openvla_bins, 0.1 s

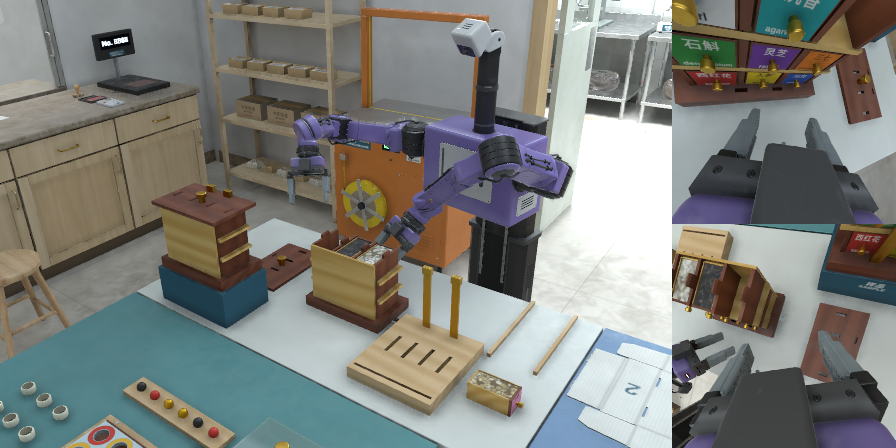R -80 -74 1858, 3 99 -10, -97 5 23, 94. L 133 98 1857, -64 75 17, -53 -59 61, 66. Base. Camera 1009, -3 -90 -44

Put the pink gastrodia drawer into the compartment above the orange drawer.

125 131 127 119 118 124 255 129 124 129 133 134 141 180 128 128 128
